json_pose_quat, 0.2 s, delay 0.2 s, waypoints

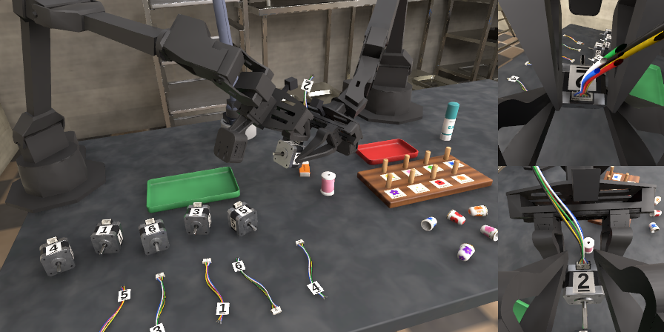R 363 -8 150, -18 65 -73, 96 27 0, 28. L 368 -23 115, 22 -86 -46, -97 -25 1, 42. Camera 865 -287 419, -82 29 -50, 37 93 -6
{"right": {"position": [0.363, -0.008, 0.150], "rotation": [0.291, -0.565, -0.740, -0.220], "gripper": 0.028}, "left": {"position": [0.368, -0.023, 0.115], "rotation": [0.322, 0.678, -0.521, 0.407], "gripper": 0.042}}

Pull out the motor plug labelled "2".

{"right": {"position": [0.363, -0.007, 0.149], "rotation": [0.289, -0.562, -0.743, -0.220]}, "left": {"position": [0.367, -0.023, 0.115], "rotation": [0.321, 0.682, -0.515, 0.407], "gripper": 0.037}}
